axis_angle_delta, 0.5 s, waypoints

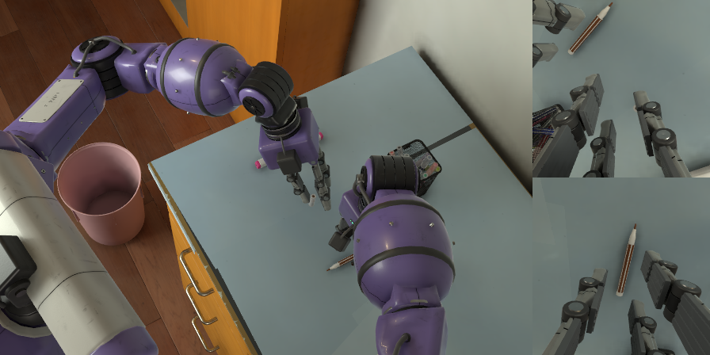R 638 -57 862, 0 0 -100, 1 100 0, 30. L 621 73 863, 22 -42 -88, -82 41 -40, 28. Camera 238 -331 1949, 26 38 -89, 87 -49 5

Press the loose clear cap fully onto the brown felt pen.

right position: 1.0 0.4 -2.6; rotation: 0.28 0.26 0.92 0.5; gripper: 2.7
left position: 0.0 0.0 0.0
